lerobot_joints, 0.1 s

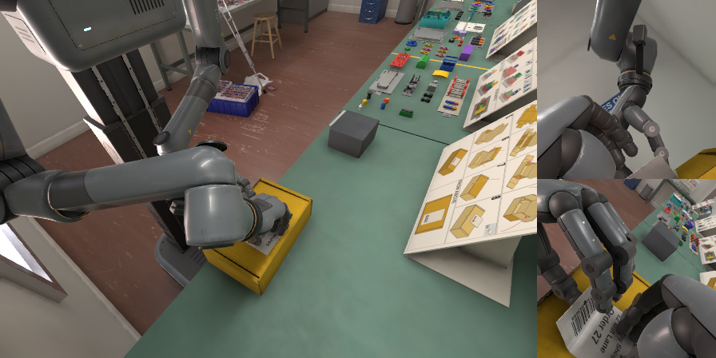R joints 14 23 -29 102 58 -81 -58, 467 -73 889, 1 -1 -100, -7 100 -1, 23, tips 17 27 124, 25 65 125, 6 68 124, -14 68 121. L joints -8 11 -67 96 73 63 -75, 404 -70 911, 88 -8 -46, -46 2 -89, 25, tips 17 -24 123, 25 -64 125, 6 -65 125, -14 -63 120. Torso joints 787. Base. Camera 664 -266 1347, -45 51 -73, 80 60 -6
{"right_j1.pos": 14.0, "right_j2.pos": 23.3, "right_j3.pos": -28.5, "right_j4.pos": 101.5, "right_j5.pos": 58.3, "right_j6.pos": -81.2, "right_j7.pos": -58.1, "right_grip.pos": 24, "right_thumb_x.pos": 16.8, "right_thumb_y.pos": 27.4, "right_thumb_z.pos": 123.6, "right_index_x.pos": 25.1, "right_index_y.pos": 65.0, "right_index_z.pos": 124.6, "right_middle_x.pos": 5.6, "right_middle_y.pos": 68.1, "right_middle_z.pos": 124.4, "right_ring_x.pos": -14.4, "right_ring_y.pos": 67.6, "right_ring_z.pos": 121.3, "left_j1.pos": -8.2, "left_j2.pos": 11.4, "left_j3.pos": -66.7, "left_j4.pos": 95.8, "left_j5.pos": 72.6, "left_j6.pos": 63.0, "left_j7.pos": -75.3, "left_grip.pos": 26, "left_thumb_x.pos": 16.5, "left_thumb_y.pos": -23.7, "left_thumb_z.pos": 123.4, "left_index_x.pos": 25.1, "left_index_y.pos": -64.5, "left_index_z.pos": 125.0, "left_middle_x.pos": 5.6, "left_middle_y.pos": -65.2, "left_middle_z.pos": 124.8, "left_ring_x.pos": -14.1, "left_ring_y.pos": -63.4, "left_ring_z.pos": 120.4, "t1.pos": 787.3, "forward.pos": 0.0, "left.pos": 0.0, "turn_left.pos": 0.0}

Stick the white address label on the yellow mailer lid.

{"right_j1.pos": 14.0, "right_j2.pos": 23.2, "right_j3.pos": -29.1, "right_j4.pos": 100.1, "right_j5.pos": 57.8, "right_j6.pos": -80.6, "right_j7.pos": -58.6, "right_grip.pos": 31, "right_thumb_x.pos": 16.8, "right_thumb_y.pos": 25.4, "right_thumb_z.pos": 123.6, "right_index_x.pos": 26.1, "right_index_y.pos": 76.0, "right_index_z.pos": 125.6, "right_middle_x.pos": 5.6, "right_middle_y.pos": 67.7, "right_middle_z.pos": 125.0, "right_ring_x.pos": -14.6, "right_ring_y.pos": 67.8, "right_ring_z.pos": 121.4, "left_j1.pos": -8.5, "left_j2.pos": 11.5, "left_j3.pos": -66.9, "left_j4.pos": 96.2, "left_j5.pos": 72.6, "left_j6.pos": 63.0, "left_j7.pos": -75.6, "left_grip.pos": 24, "left_thumb_x.pos": 17.5, "left_thumb_y.pos": -25.0, "left_thumb_z.pos": 123.0, "left_index_x.pos": 25.3, "left_index_y.pos": -64.8, "left_index_z.pos": 125.2, "left_middle_x.pos": 5.6, "left_middle_y.pos": -65.5, "left_middle_z.pos": 124.9, "left_ring_x.pos": -14.6, "left_ring_y.pos": -65.8, "left_ring_z.pos": 120.6, "t1.pos": 786.5, "forward.pos": 0.0, "left.pos": 0.0, "turn_left.pos": 0.0}
